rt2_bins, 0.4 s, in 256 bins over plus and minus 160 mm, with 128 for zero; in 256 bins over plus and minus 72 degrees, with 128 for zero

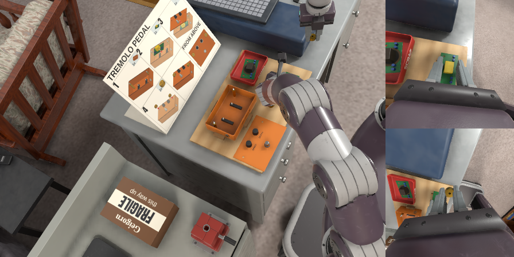R 370 -394 904, 1 0 -100, -90 -44 0, 20. L 395 -273 811, 0 -72 -70, -100 1 -1, 34. Base. Camera 186 362 1827, 37 -29 -88, -86 -48 -19

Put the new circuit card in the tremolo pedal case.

0 128 128 128 128 128 128 255 127 127 123 128 128 128 163 128 128 128
